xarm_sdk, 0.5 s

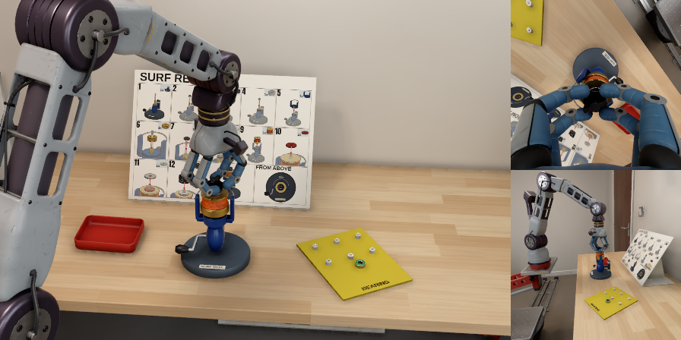R 765 -256 169, 0 1 -100, -72 69 0, 12, tips 18 -15 130, 18 13 130, -18 12 129, -18 -13 130. Camera -517 -414 952, 87 5 -50, 7 -100 1
arm.set_servo_cartesian([764.7, -255.9, 169.1, 179.7, 0.2, -134.0])
arm.set_gripper_position(80)
arm.move_thumb(18.1, -15.1, 130.0)
arm.move_index(18.4, 12.7, 130.1)
arm.move_middle(-18.4, 11.6, 129.1)
arm.move_ring(-18.4, -12.9, 129.7)

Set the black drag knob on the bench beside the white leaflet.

arm.set_servo_cartesian([764.9, -255.4, 179.1, 179.7, 0.2, -133.9])
arm.set_gripper_position(0)
arm.move_thumb(18.1, -11.1, 128.0)
arm.move_index(18.4, 5.5, 126.6)
arm.move_middle(-18.4, 6.6, 127.1)
arm.move_ring(-18.4, -6.3, 126.3)
